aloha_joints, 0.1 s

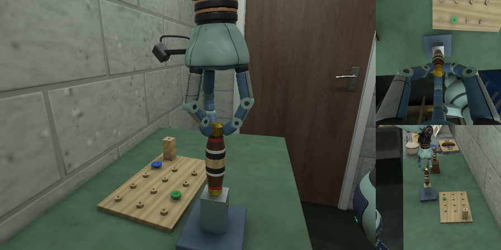R joints -48 12 104 -6 59 157, 299 329 1079, -1 -1 -100, -27 -96 1, 19, tips 0 -17 146, 15 9 146, -16 9 146. Torso joints 285. Base. Camera 133 633 1190, 56 -77 -30, -82 -58 -2
[-0.841, 0.216, 1.818, -0.109, 1.035, 2.742, 0.13, 0.000, -0.017, 0.146, 0.015, 0.009, 0.146, -0.016, 0.009, 0.146, 0.285, 0.000, 0.000, 0.000]

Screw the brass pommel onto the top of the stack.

[-0.842, 0.217, 1.821, -0.113, 1.031, 2.955, 0.04, 0.000, -0.017, 0.145, 0.013, 0.008, 0.145, -0.014, 0.007, 0.145, 0.285, 0.000, 0.000, 0.000]
